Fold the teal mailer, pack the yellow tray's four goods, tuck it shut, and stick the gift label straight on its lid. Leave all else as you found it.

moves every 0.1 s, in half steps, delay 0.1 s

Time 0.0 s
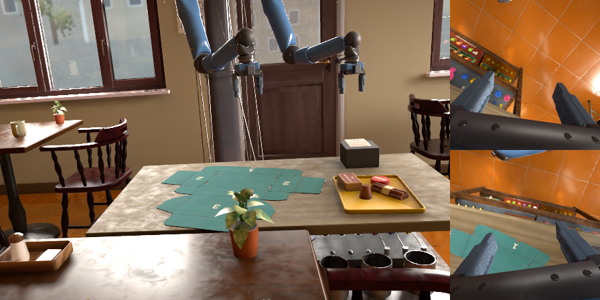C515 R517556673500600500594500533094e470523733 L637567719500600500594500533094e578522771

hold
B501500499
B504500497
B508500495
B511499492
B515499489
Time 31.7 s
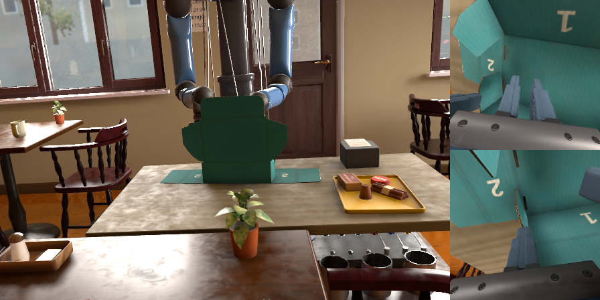C515 R470601598494593463598499482000e450550696 L498603610460591510585541467035e551549678

L557470508479554466500
L560470509479554466500
L562472508480556467500
L560478505483558473500
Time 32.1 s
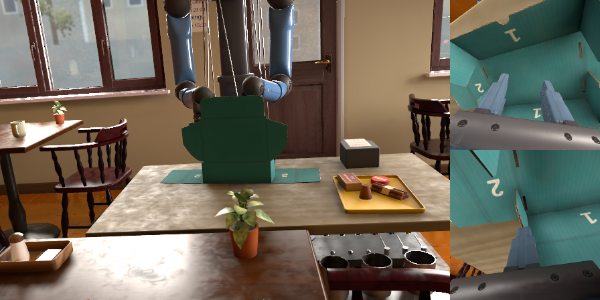C515 R470601598494593463598499482000e450550696 L511596613488599505571512430052e551549682

L559484503486560480500
L556490502489564490500
L555494500491566495500
L555498500492566497500
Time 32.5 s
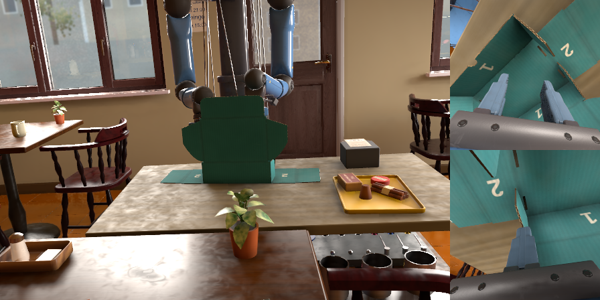C515 R470601598494593463598499482000e450550696 L523592614500600496531497405052e555550689

L553500499494564496500
L544500499495552498500
L532500498496540500500
L517502498497522499500
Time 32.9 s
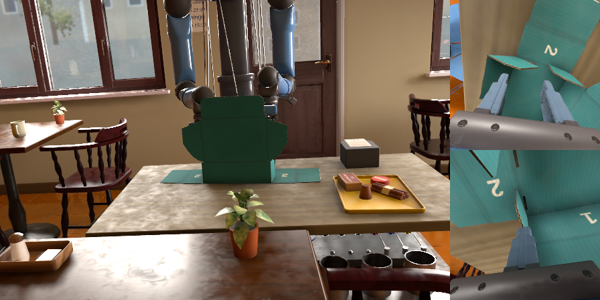C515 R470601598494593463598499482000e450550696 L534591615498600492489491401052e557550695

hold
hold
hold
L498500496502500499500
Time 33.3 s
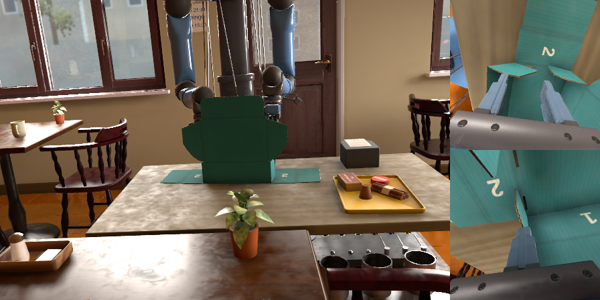C515 R470601598494593463598499482000e450550696 L536591615498600491482491402052e557550695

hold
L499510498
L501522502
L501528502
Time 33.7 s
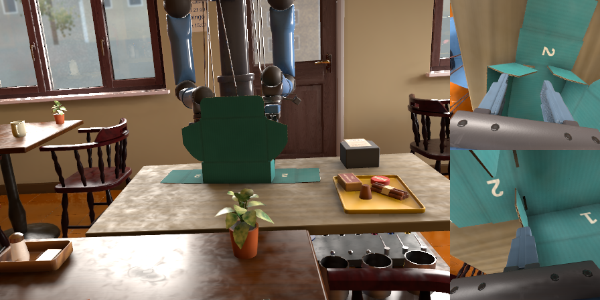C515 R470601598494593463598499482000e450550696 L536593615498600491482491402052e557550696

L501526497
L499518489
L496508482
L494502474
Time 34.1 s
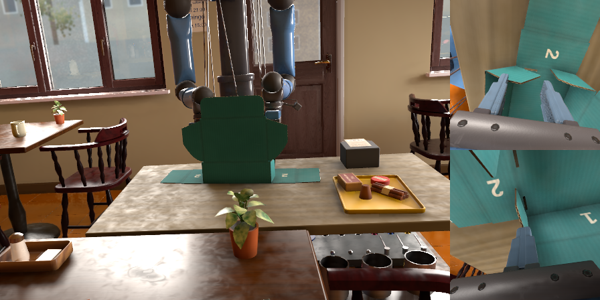C515 R470601598494593463598499482000e450550696 L536597614498600491482491402052e557550695

L493502466
L493506461
L491510458
L491514458
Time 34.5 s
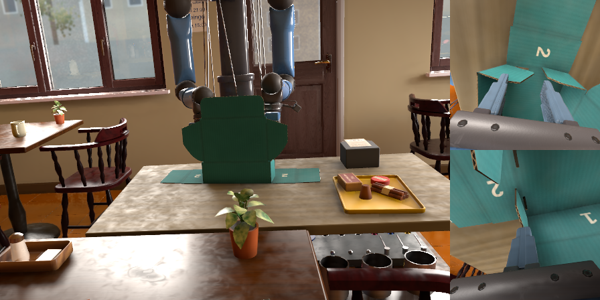C515 R470601598494593463598499482000e450550696 L534597607498600492482491402052e555550687

L491518458
L492524460
L493526466
L495530476
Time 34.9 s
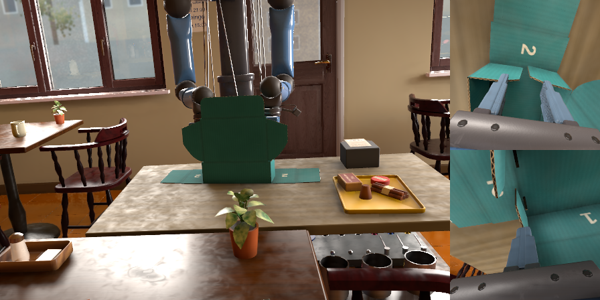C515 R470601598494593463598499482000e450550696 L532600599499600492482492402052e553549679

L497534490
R496502497 L500532500
R493480503
R475472521507500501500
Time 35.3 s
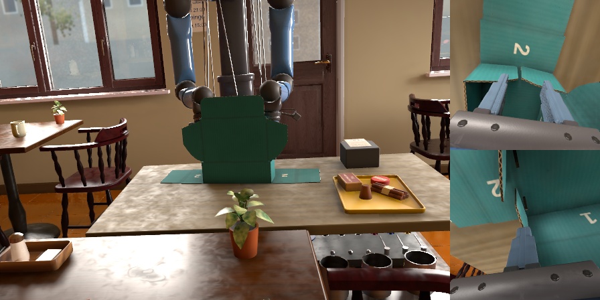C515 R469600599494593463598499482000e450550697 L532602597499600493482493402052e553548678

R447484541519500498500
R426502553526500494500
R419512557529500495500
R416522551529500495500
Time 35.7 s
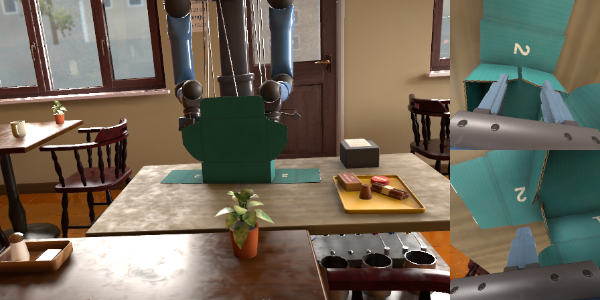C515 R456597609496597476598499482000e449550702 L532602597499600493482493402053e553548677

R416534542529500495500
R417546526525500497500
R421558507517500498500
R432560493511500499500
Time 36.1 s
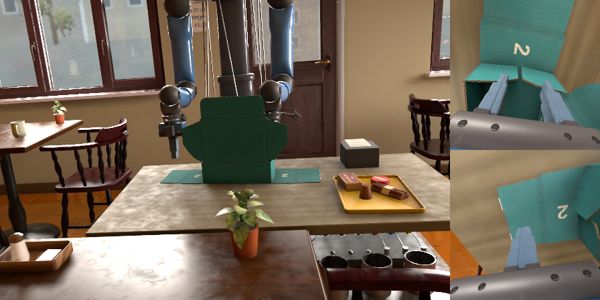C515 R438605618500600495598499482000e449550698 L532602597499600493482493402053e553548677

R446550490509500500500
R466532490
R486516494
R497504495501500502500
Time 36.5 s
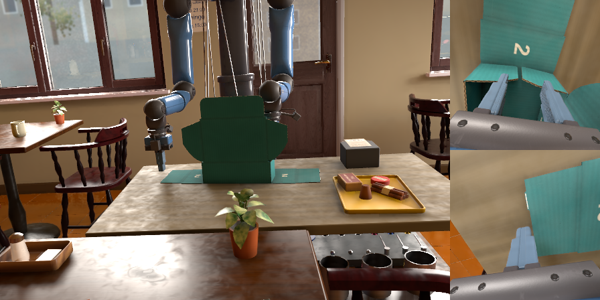C515 R428614617501600500598499482000e448550693 L532602597499600493482493402053e553548678

hold
hold
R501502497
R501506497
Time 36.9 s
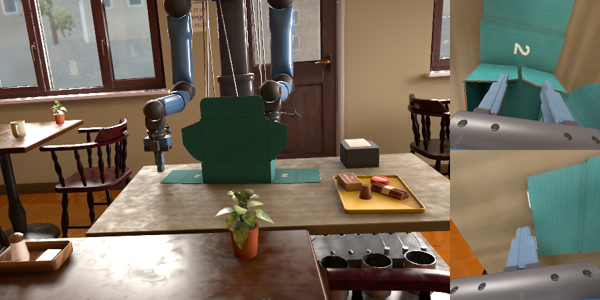C515 R428614617500600500598500482000e448550693 L532602597499600493482493402053e553548677

R502518495
R505530493
R505530496
R503522496
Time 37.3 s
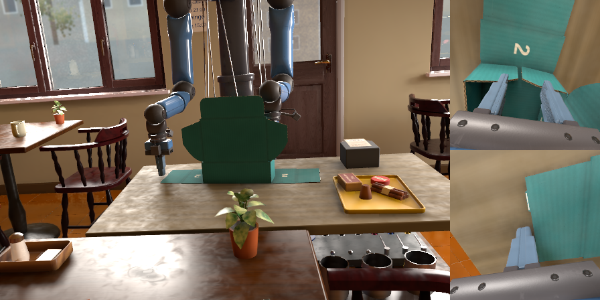C515 R429619616500600500598500482000e447550693 L532602597499600493482493402053e553548677

R505512496
R509504496
R511504495
R508502494
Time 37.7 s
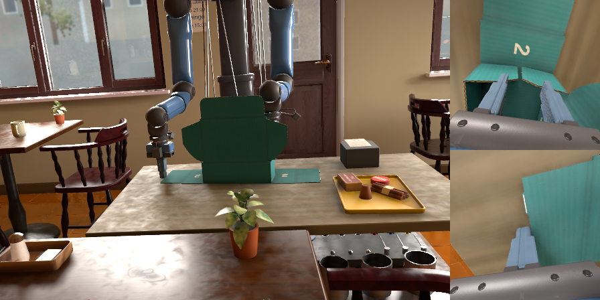C515 R430620616500600500598500482000e448550693 L532602597499600493482493402053e553548677

R506494495
R506484495500500496500
R509474496498500483500
R513468494496500469500
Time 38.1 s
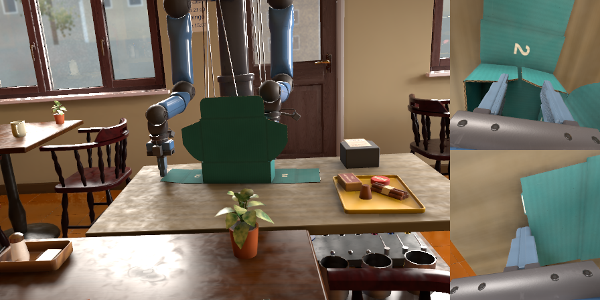C515 R430617616505600499598495482000e447550693 L532602597499600493482493402053e553548677

R514468493494500459500
R519470493491500453500
R524470491491500453500
R531470490492500460500
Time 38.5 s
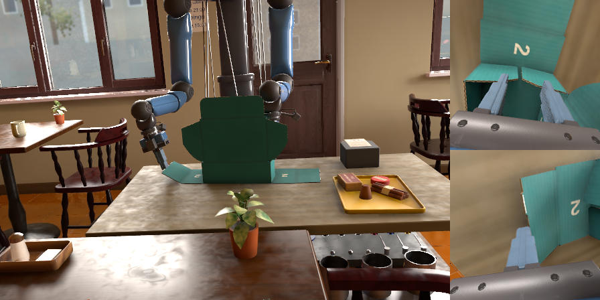C515 R434610615536593493591463483000e445550691 L532602597499600493482493402053e553548677

R533472491491502471500
R535476490490504485500
R540486490488506494500
R541498489487508500500
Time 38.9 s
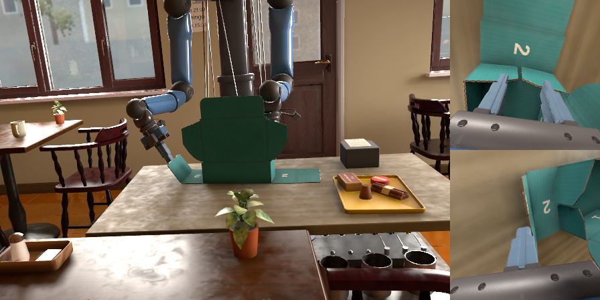C515 R441604614548587485585450484000e447550694 L532602597499600493482493402053e553548677

R537512489484510503500
R529524491481510502500
R517536494484510499500
R506544495488508499500
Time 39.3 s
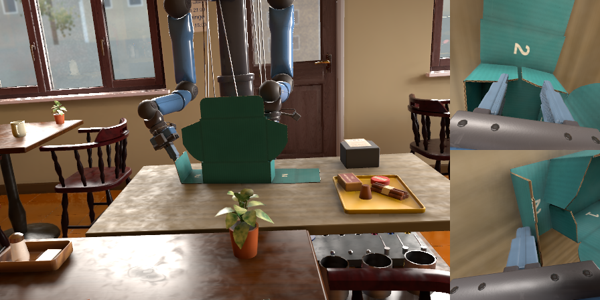C515 R447609613545584471585449485000e451550703 L532602597499600493482493402053e553548677

R503546496491504500500
R505542497496504500500
R509512496499502498500
R514480493498500496500
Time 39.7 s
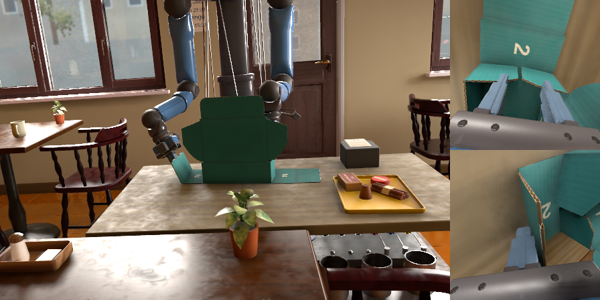C515 R448615613545583466584448484000e451550705 L532602597499600493482493402053e553548677

R518462491
R524458491
R531458490501500502500
R536458487499502507500
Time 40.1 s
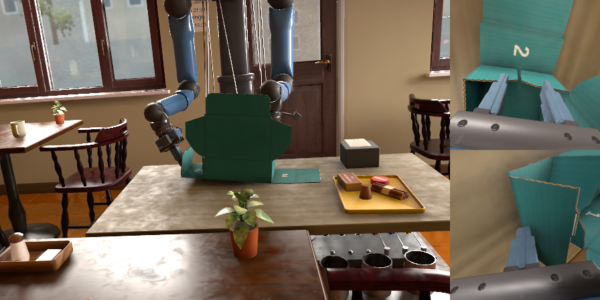C515 R452606612544583465584449485000e452550707 L532602597500600493482493402052e553548678

R542462486494504512500
R542468486492506515500
R529482491
R513494494499500503500
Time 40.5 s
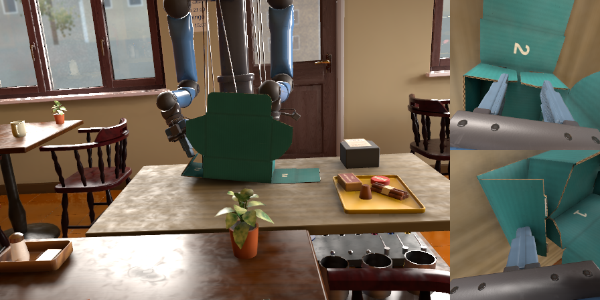C515 R460600611535585460588456484000e451549712 L532602597499600493482493402052e553548677

R502500495500500500500
hold
R500504496
R496508500
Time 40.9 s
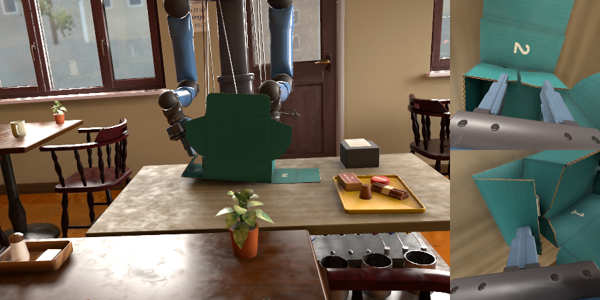C515 R460600611535585460588456484000e451549712 L531602597499600493482493402052e553548677

R488512503
R479514503504500500500
R470514503509498500500
R461510503511496499500
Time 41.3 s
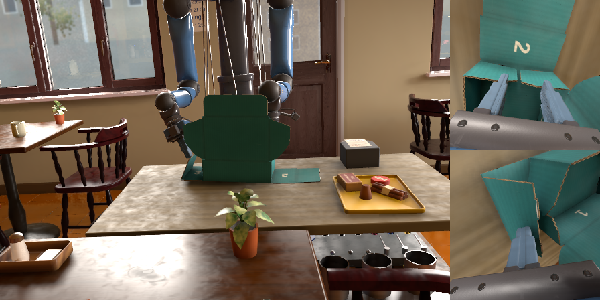C515 R455602612536586463588456483000e452549711 L531602597498600493483493402052e553548677

R453506505513494498500
R452508505515492499500
R450514506517492503500
R450522506520494508500
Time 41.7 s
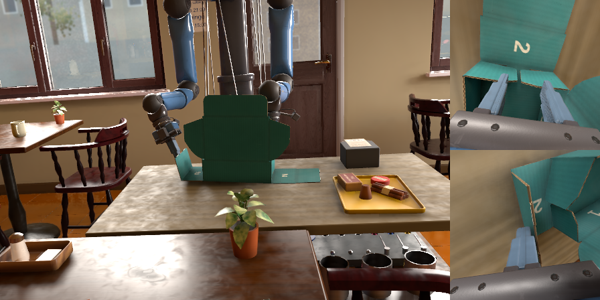C515 R444604614538589474589457484000e451550703 L531602597498600493483493402052e553548677

R453530505519494513500
R460536504520494519500
R466534503520496524500
R469506504517496521500
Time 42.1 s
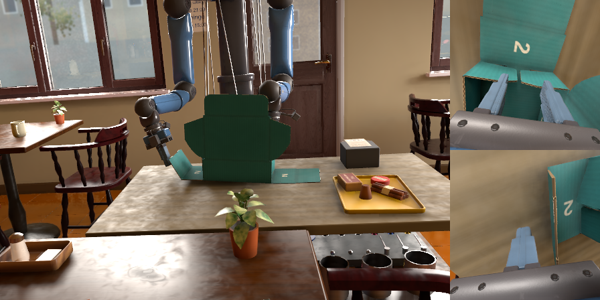C515 R434611616527596489594472482000e448550696 L531602597498600493483493402052e553548677

R473476504513498518500
R486478502
R496494497502500504500
hold
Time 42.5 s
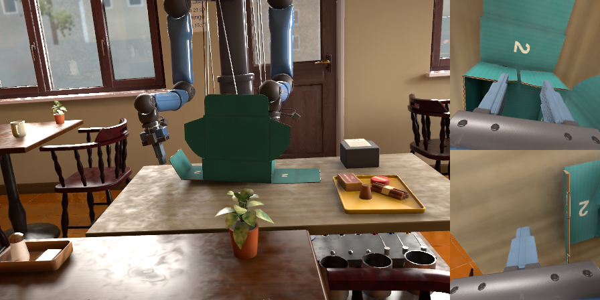C515 R430607617519598494596480481000e447550695 L531602597498600493483493402052e553548677

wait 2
R503500496
R503488496503500501500 L504530500
R505468497504498505500 L500530500
R522456500504498509500 L498530501
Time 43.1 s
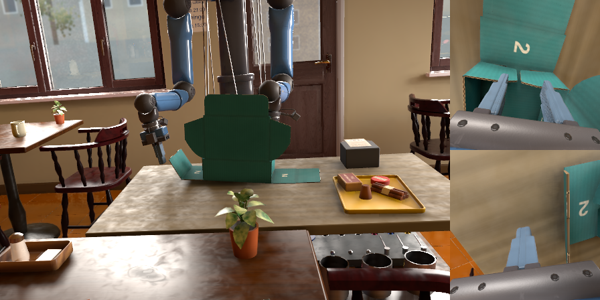C515 R430605617518598495597481481000e447550694 L531602597498600493483493402052e553548677

R549456510504498513500 L498530501
R571468519505498515500
R584486526505500515500
R589506524504500513500 L503528501
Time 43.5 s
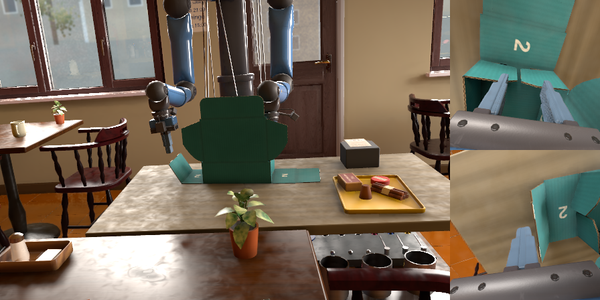C515 R442596621507600498598492482000e449550701 L530602597499600493483493402052e552548677

R589520515503500512500
R584536500
R575554480503500501500
R559550470
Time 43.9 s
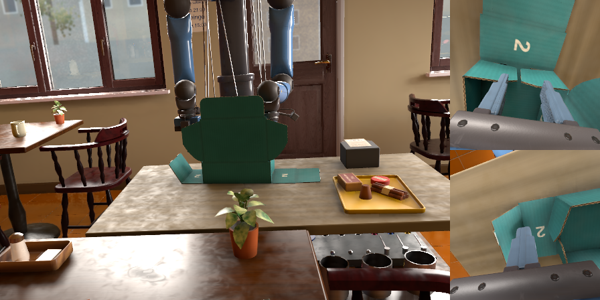C515 R461602624500600500598500482000e449550701 L530602597499600493483493402052e552548677

R541526474
R528508480499500498500
R524502482
R521502483
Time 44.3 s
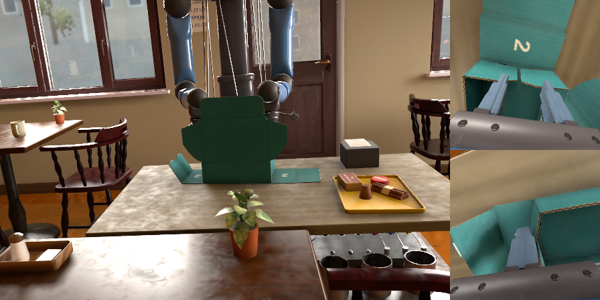C515 R469607620500600500598500482000e450550696 L530602597499600493483493402052e552548677

R517502485
R514502487
R512502488
R506502490
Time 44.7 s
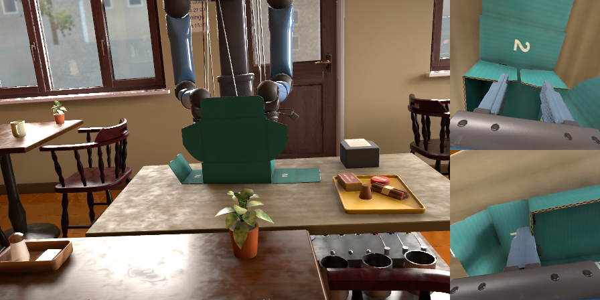C515 R471607619499600500598501482000e450550695 L530602597499600492482492402052e552548677

R495502494
R491502495
hold
hold
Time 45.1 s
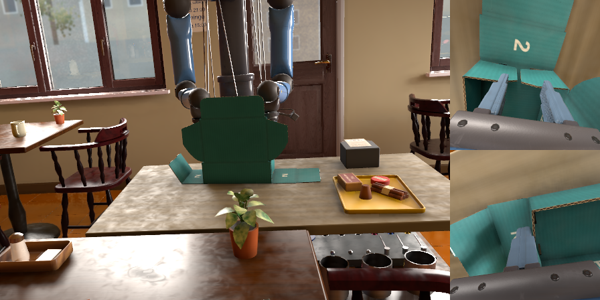C515 R470607618500600500598500482000e450550695 L530602597499600493482492402052e552548677

hold
R512502492
R523502487
R531502485
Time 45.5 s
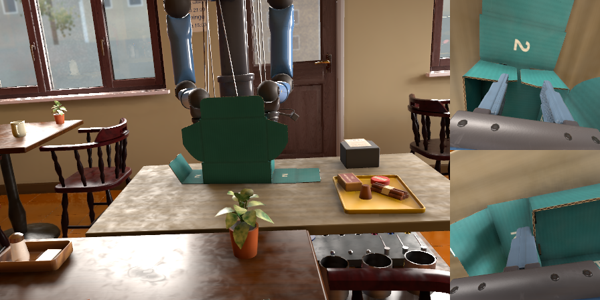C515 R471607618500600500598500482000e450550694 L530602597499600493482492402052e552548677

R543502484
R550502489
R557502495
R552502506 L500528500
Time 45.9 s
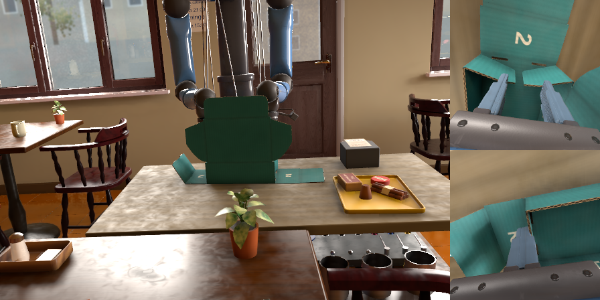C515 R477607617499600500598501482000e452550691 L530603597500600493482493402053e552548677

R546502513
R536502514501498497500
R523502511
R512502507
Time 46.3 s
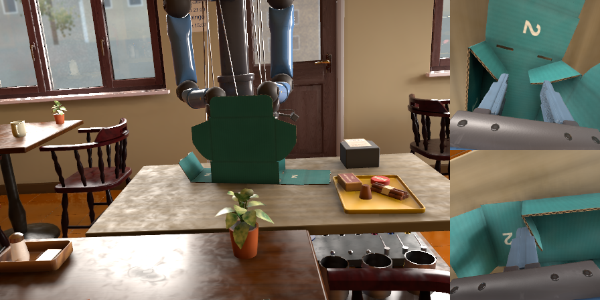C515 R485607620499600500598501483000e452550692 L530603597499600491482491402052e553549678

hold
hold
R497502495
R482502482
